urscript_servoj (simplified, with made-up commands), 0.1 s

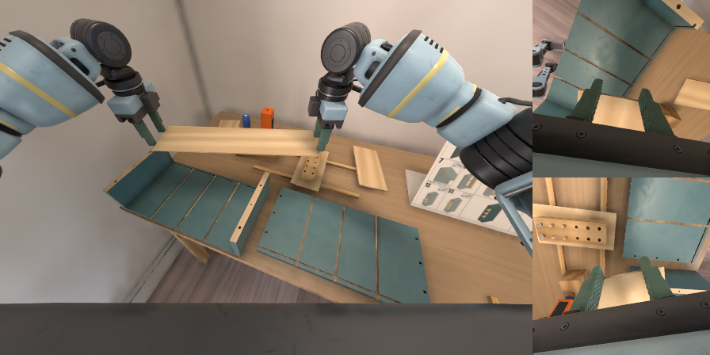R joints 114 25 -74 79 86 -104 -34, 577 -145 256, -1 0 -100, -100 5 1, 50. L joints 112 41 -71 75 84 -105 -59, 596 309 259, 0 -1 -100, 100 -4 0, 50. Torso joints 419. Base. Head 0 50. Camera 185 0 562, 64 0 -77, 0 -100 0
right: servoj([1.9827, 0.4351, -1.2983, 1.3733, 1.4978, -1.8214, -0.5986])
right: rq_move(140)
left: servoj([1.9595, 0.7136, -1.2405, 1.3137, 1.4627, -1.8379, -1.0360])
left: rq_move(140)
set_torso([0.419])
set_base([0.000, 0.000, 0.0000])
set_head([0.0009, 0.8727])

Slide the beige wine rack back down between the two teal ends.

right: servoj([1.9920, 0.3517, -1.3163, 1.3884, 1.5271, -1.7698, -0.4505])
right: rq_move(139)
left: servoj([1.9629, 0.7403, -1.2332, 1.2360, 1.4770, -1.8246, -1.2032])
